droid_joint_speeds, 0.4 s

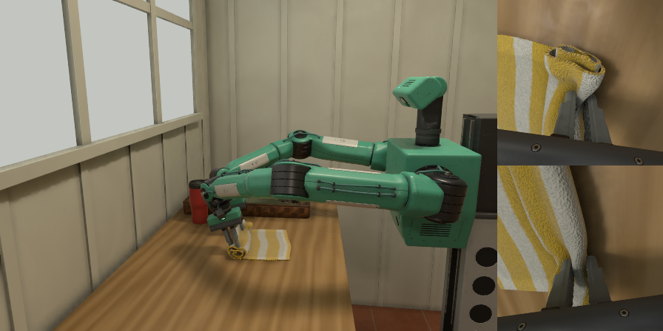R joints 98 10 -116 56 -58 89 -53, 687 -82 33, -31 -1 -95, 95 5 -31, 15. L joints 99 13 -114 62 121 -87 -44, 671 80 33, -30 -2 -95, 95 5 -30, 11. Torso joints 515. Base. Camera 400 1331 585, 17 -96 -21, -99 -17 -1

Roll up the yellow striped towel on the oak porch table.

[0.16, 0.17, -0.03, 0.48, -0.20, -0.37, 0.26, 0.90, 0.14, 0.13, -0.04, 0.41, -0.23, 0.31, 0.24, 0.92, 0.001, 0.000, 0.000, 0.000]
